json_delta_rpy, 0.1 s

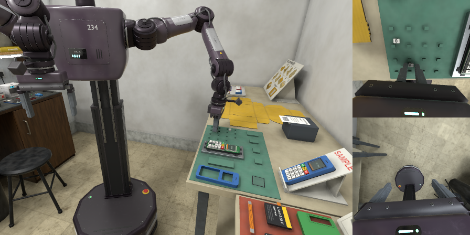R 370 -61 1058, 0 0 -100, 0 -100 0, 110. L 179 546 872, 0 0 -100, 86 -52 0, 20. Base. Camera 947 222 1276, -90 15 -40, 16 99 2

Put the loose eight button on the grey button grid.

{"left": {"grip": 0.09}}
